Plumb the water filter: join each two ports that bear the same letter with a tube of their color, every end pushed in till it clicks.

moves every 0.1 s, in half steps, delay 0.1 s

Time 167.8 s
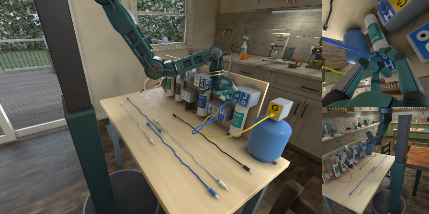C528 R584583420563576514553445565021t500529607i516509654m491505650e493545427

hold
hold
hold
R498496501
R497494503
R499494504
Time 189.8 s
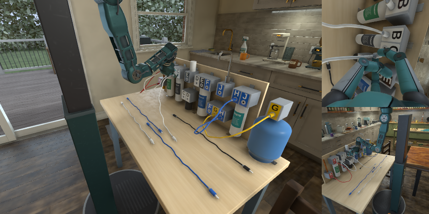C528 R520582519538565566581443510022t500529607i513507652m488507652e464556443

R500512525500502500500
R503508519500502500500
R507504512
R508500508
R511500505
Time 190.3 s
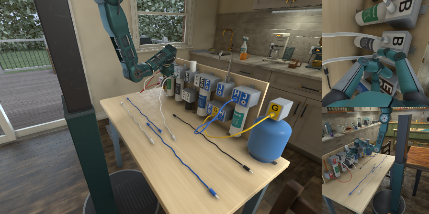C528 R521584523538565566581443509022t500529607i513507652m488507652e466555445

R511500505
R509500506
R507498506
hold
hold
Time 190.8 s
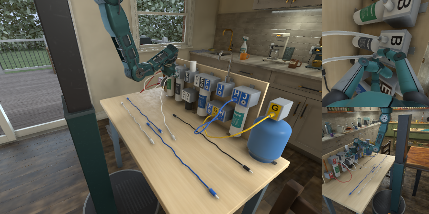C528 R523583524538565566582443509022t500529607i513507652m488507652e467554446

R502500501
hold
hold
R509500506
R516500510
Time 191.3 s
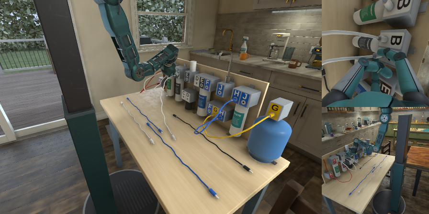C528 R523584524538565566582443509022t500529607i512507652m488507652e468554447

R520500511
R523500514
R525500515
R526500517
R527498515
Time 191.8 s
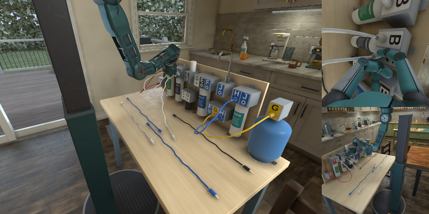C528 R526583526538565566582443509021t500529607i511506651m488507652e470553449

R525498515
R512506511
R505508512
R505510512
R506512510
